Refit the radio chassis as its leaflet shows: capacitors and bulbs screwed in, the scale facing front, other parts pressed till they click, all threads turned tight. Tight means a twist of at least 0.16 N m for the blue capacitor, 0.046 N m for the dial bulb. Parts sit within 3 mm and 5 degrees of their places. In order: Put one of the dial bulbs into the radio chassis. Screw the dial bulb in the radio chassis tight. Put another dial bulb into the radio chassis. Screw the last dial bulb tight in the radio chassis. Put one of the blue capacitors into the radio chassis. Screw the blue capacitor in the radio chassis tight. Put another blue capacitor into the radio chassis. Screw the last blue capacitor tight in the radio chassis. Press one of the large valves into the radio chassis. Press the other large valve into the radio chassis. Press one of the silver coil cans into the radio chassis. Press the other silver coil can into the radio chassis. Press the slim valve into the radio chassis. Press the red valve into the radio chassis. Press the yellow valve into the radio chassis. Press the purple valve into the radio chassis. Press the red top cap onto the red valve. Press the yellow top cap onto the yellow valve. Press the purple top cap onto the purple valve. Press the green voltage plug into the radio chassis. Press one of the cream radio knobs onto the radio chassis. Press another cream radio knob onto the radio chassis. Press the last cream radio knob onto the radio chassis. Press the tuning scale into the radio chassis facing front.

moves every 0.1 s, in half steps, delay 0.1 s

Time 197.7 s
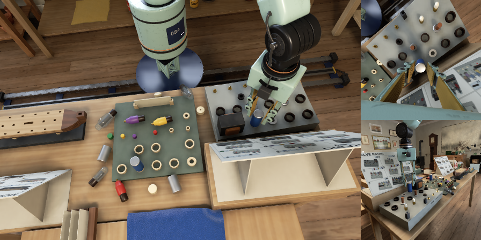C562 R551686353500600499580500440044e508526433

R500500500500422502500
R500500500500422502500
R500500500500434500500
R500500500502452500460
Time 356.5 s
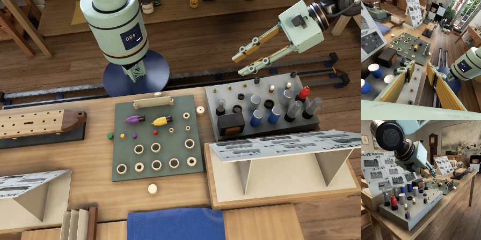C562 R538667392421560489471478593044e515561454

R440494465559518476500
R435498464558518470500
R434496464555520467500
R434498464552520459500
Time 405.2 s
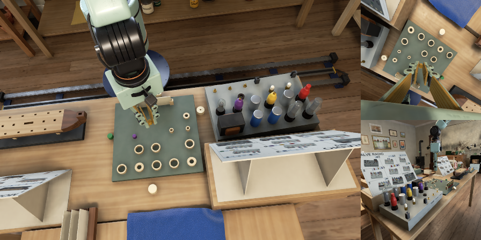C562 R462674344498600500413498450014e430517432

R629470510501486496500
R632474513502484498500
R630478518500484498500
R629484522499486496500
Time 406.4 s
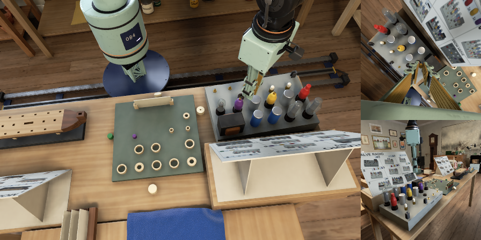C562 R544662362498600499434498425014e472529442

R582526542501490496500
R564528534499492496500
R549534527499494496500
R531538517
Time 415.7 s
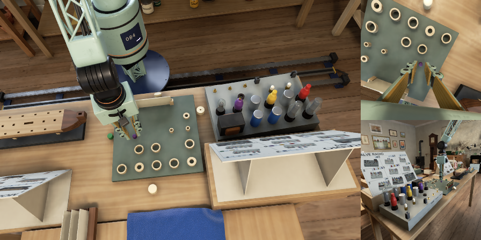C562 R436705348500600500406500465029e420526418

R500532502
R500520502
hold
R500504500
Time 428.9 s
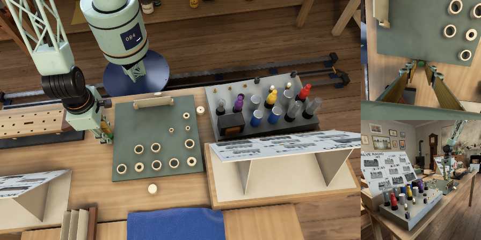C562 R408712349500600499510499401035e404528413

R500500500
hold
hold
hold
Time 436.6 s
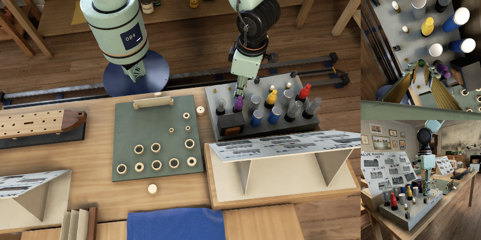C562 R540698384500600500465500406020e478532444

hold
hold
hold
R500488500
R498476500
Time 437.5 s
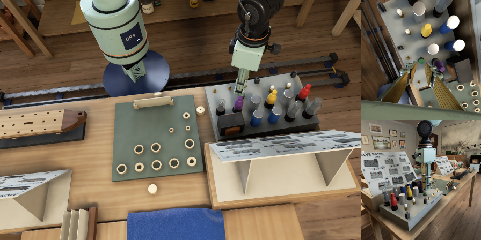C562 R540687384500600500465500406031e475528447

R491418483502504500500
R482424462502506502500
R465440435502510502500
R450456413502514502500
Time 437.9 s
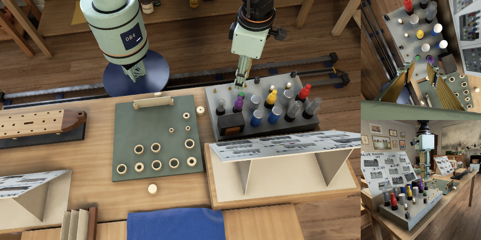C562 R538671380501600499462500407044e468521451

R437474397500518500500
R433486395500518500500
R427494396498518500500
R423504397498518502500
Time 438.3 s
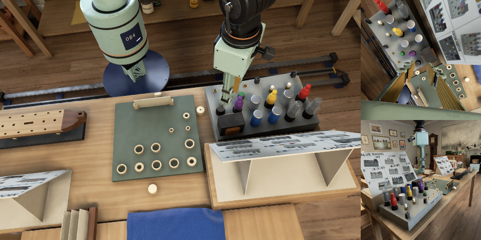C562 R523663357501600501450501413044e460523441

R419510399498518502500
R418516402498518502500
R414518406496518501500
R413524411496516501500
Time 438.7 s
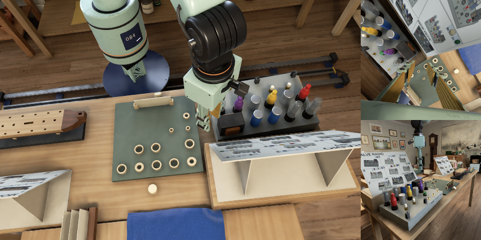C562 R506665336501600502439502421044e453529428

R410530415496516503500
R410536417496516503500
R408540421496516503500
R407546426496516503500
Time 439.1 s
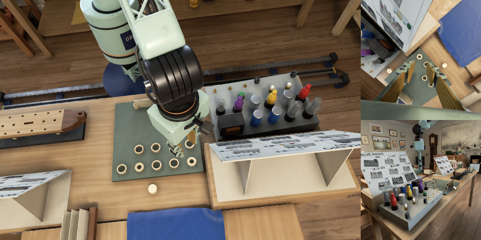C562 R486671318501600502430502429044e444536416

R408558430496516501500
R411564437496514501500
R420572446496512503500
R435576458496510503500
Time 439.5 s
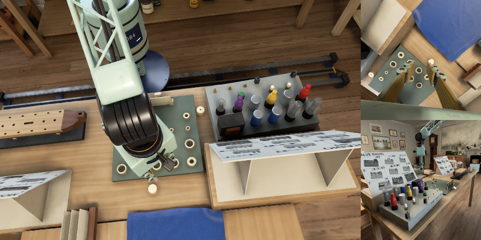C562 R466684303501600502422502437044e435545404

R453576469496508503500
R469568481496506503500
R482560489
R491554495
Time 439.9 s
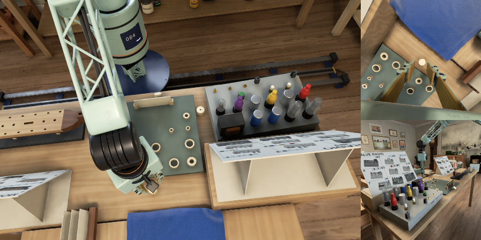C562 R457699297501600502419501442044e430554395

R498538500496500501500
R500522502
R500510500
hold
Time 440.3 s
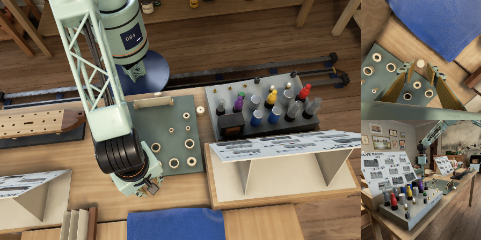C562 R456706297500600500419500442044e430558393

hold
hold
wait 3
R500506500
R500516502
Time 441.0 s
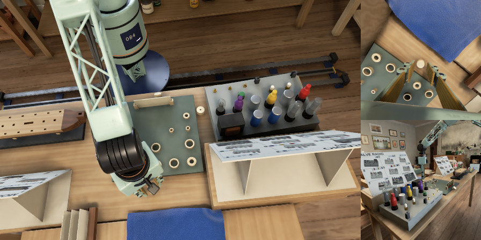C562 R456706297500600500419500442044e431558393

R502528502
R502534500
R500530500
R500518500
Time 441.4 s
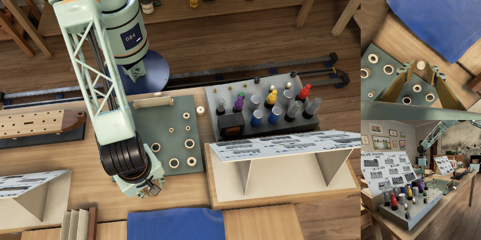C562 R457712297500600500419500442044e431560391

R500508500
hold
hold
R500500500500500500460
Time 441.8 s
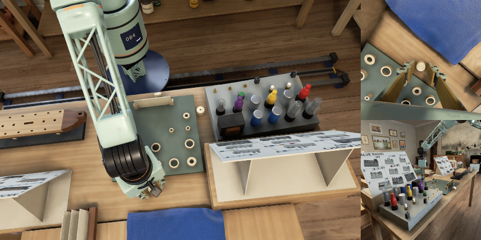C562 R457714297500600500419500442044e431562390

R500500500500500500460
R500500500500500500460
R500500500500500500466
R500500500
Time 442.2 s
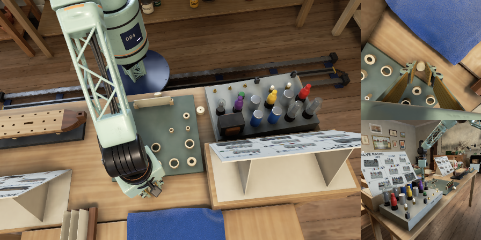C562 R457714297500600500419500442031e431562390

hold
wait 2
R500490500
R500478502
R505456505
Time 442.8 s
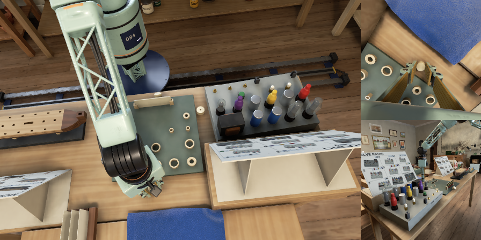C562 R457713297500600500419500442030e431561390

R510438513
R523422531500496500500
R538418549502492500500
R553418566502492502500
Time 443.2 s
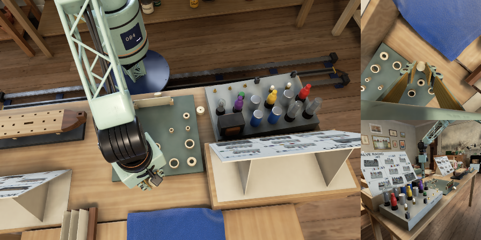C562 R460699302501600499420500440030e432552397

R561426579504490501500
R565436589504488501500
R565444593504488501500
R566452597504488499500
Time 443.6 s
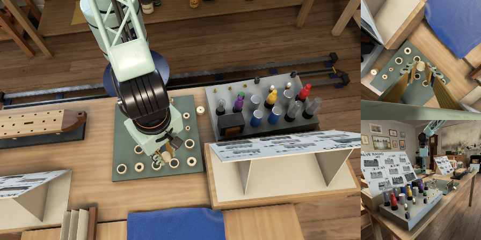C562 R472685317500600498424499435030e437537412

R566456599504486499500
R569460600506486499500
R571464602506486501500
R573470600506484501500
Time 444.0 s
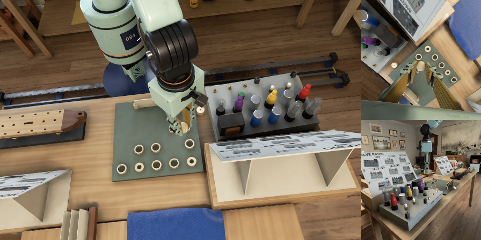C562 R488674341500600498431498427030e443524428

R575472600504484499500
R580478597504484499500
R586482596504482499500
R591492591506482499500
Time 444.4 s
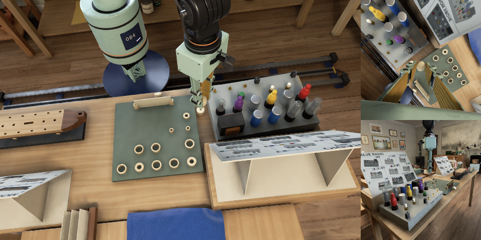C562 R505668362499600498441498419030e449517442

R593498586506482499500
R598508580504482497500
R601518577504482497500
R596532572504482497500
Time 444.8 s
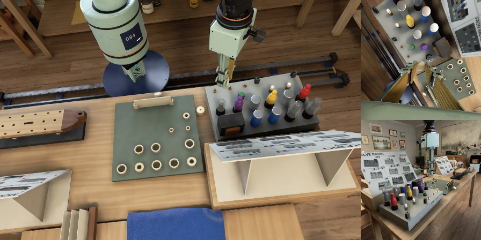C562 R525668381499600499452498412030e459515452

R589544563504484497500
R571554551501488496500
R555558538501490496500
R534556525
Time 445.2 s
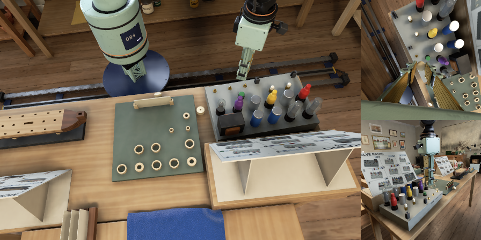C562 R543678394498600499462499408030e472521456

R523554517501496496500
R511550508
R507544503
R502532502
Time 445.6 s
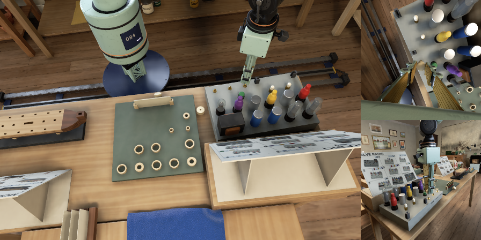C562 R547689397500600500464500407030e479526454

R500522500
R500510500
hold
hold
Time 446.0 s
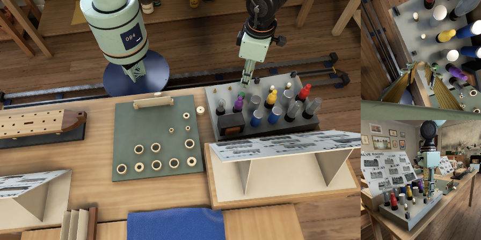C562 R547693397500600500464500407030e481528452

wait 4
R500502500
R500506498
R502510498
R502510498
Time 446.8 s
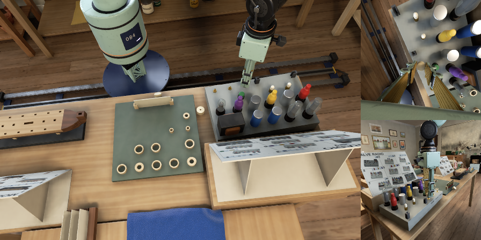C562 R547694397500600500464500407030e481528452

R500510500
R498510500
R500510500
R500508500
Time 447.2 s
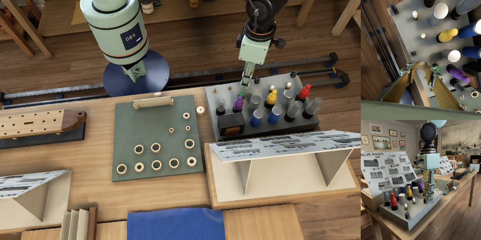C562 R547696397500600500464500407030e482530451

R500508500
hold
hold
hold
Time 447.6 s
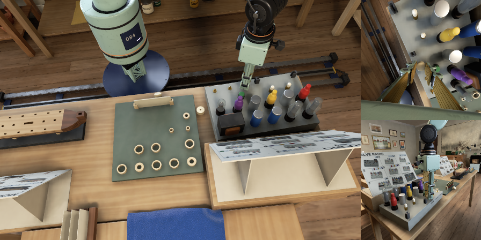C562 R547698396500600500464500407030e482530451

R500506500
R500510500
R500512500
R500512500
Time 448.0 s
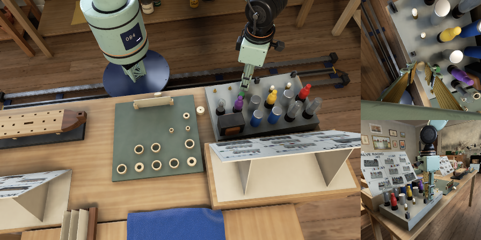C562 R547699396500600500464500407030e483531451

R500512500
R500514500
hold
hold
hold
R500510500
R500504500
R500500500
R500496500
hold
hold
hold
R500500500
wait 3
R500500500500500500511
hold
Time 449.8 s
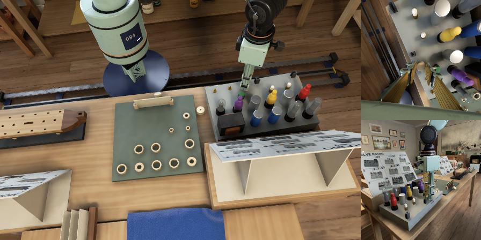C562 R547699396500600500465500406030e483531450

hold
hold
hold
hold
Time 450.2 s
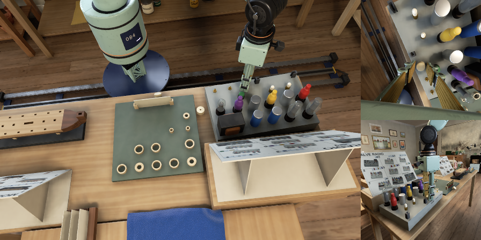C562 R547699396500600500465500406042e483531450

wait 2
R500488500
R500474500
R498454500
R493442497500502502503
